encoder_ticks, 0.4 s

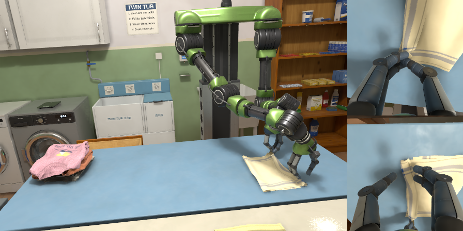R joints -27 45 44 38 -73 105, 649 138 899, 3 1 -100, 7 -100 -1, 34, tips 0 -26 145, 12 25 147, -12 25 147. L joints -7 -3 116 38 -100 113, 434 117 902, 0 3 -100, 8 -100 -3, 0, tips 0 -1 143, 12 -1 146, -12 -1 146. Torso joints 668. Base. Camera 1482 -430 1458, -95 7 -31, 9 99 -6
1744,2556,2548,2482,1218,3247,34,0,-26,145,12,25,147,-12,25,147,1970,2011,3364,2479,905,3328,0,0,-1,143,12,-1,146,-12,-1,146,668,0,0,2048

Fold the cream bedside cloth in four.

1738,2586,2473,2488,1252,3233,33,0,-26,145,12,25,147,-12,24,147,1970,2011,3364,2479,905,3328,0,0,-24,128,12,17,135,-12,19,134,668,0,0,2048
